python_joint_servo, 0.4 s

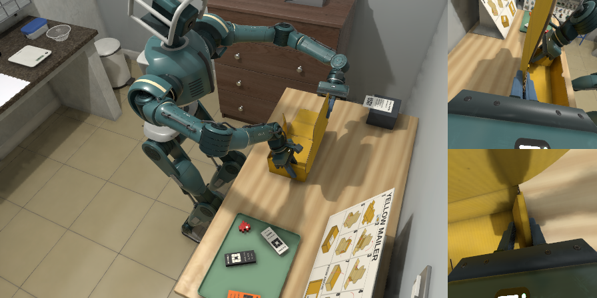R joints 98 21 -126 99 59 -53 94, 526 -84 36, 47 1 -88, 2 -100 0, 29. L joints 75 39 -76 67 132 -65 -77, 577 112 174, 3 -85 -52, -100 -1 -5, 3. Torso joints 377. Base. Camera 727 -926 1153, -34 57 -75, 90 43 -8
right.servo_j([1.716, 0.358, -2.197, 1.727, 1.030, -0.933, 1.643])
right.gripper.move(0.029)
left.servo_j([1.302, 0.676, -1.321, 1.174, 2.308, -1.138, -1.348])
left.gripper.move(0.003)
torso.move(0.377)
base.move(0.000, 0.000, 0.000)

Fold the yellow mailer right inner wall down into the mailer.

right.servo_j([1.728, 0.400, -2.204, 1.748, 1.036, -0.927, 1.617])
right.gripper.move(0.012)
left.servo_j([1.303, 0.673, -1.327, 1.175, 2.299, -1.136, -1.345])
left.gripper.move(0.000)
